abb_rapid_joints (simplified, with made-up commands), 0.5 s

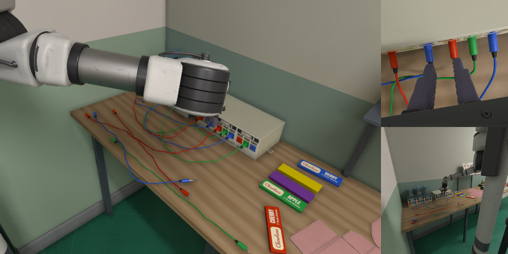R joints 56 86 -111 99 65 -56 52, 808 -56 84, 35 1 -94, 4 -100 0, 23. Torso joints 680. Base. Camera 152 -550 631, 61 55 -58, 70 -71 6
MoveAbsJ [55.6,86.0,-110.9,99.5,65.0,-56.2,51.7], v10, fine, tool0;
g_MoveTo 23.0;
Set_torso [679.7];
Set_base [0.0,0.0,0.0];

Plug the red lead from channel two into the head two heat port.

MoveAbsJ [51.2,87.5,-112.2,108.2,64.5,-54.3,45.4], v300, fine, tool0;
Set_torso [677.8];
Set_base [0.2,0.0,0.0];
